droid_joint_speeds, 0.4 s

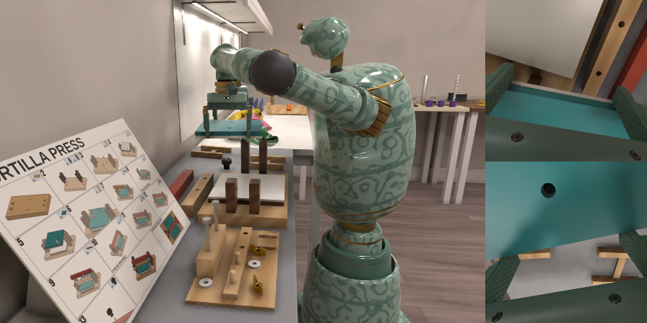R joints 126 28 -91 108 -109 119 133, 444 -101 184, 0 -7 -100, 100 -6 0, 110. L joints 127 31 -94 107 -109 118 122, 459 119 183, 0 6 -100, 100 -6 -1, 110. Torso joints 228. Base. Camera 445 1116 397, -3 -96 -29, -100 3 -1

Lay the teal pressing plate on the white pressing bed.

[-0.06, -0.47, 0.14, -0.11, 0.01, -0.01, 0.49, 0.00, 0.11, 0.51, -0.08, 0.32, -0.01, 0.07, -0.34, 0.00, 0.000, 0.000, 0.000, 0.000]
